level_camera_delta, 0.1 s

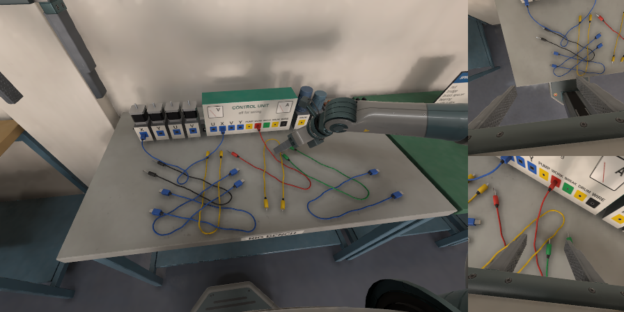R 199 512 498, -26 86 43, 85 0 52, 80. L -302 166 289, 0 100 0, 99 0 12, 128. Base. Camera 590, 0 75 66, 100 0 0

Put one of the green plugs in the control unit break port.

R518506500500498500500 L500500500 B500500500
